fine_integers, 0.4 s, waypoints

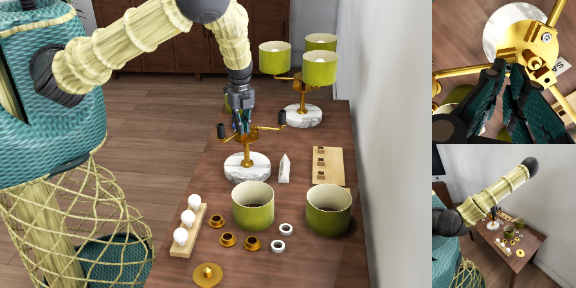R 597 -294 222, 0 0 -100, 100 -10 0, 9. Base. Camera 0 -1370 937, 35 77 -53, 89 -46 -7
59743,-29435,22186,23275,21084,36,935,0,0,0

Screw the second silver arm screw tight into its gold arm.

58494,-28638,22150,29810,10051,-63,0,28,0,9
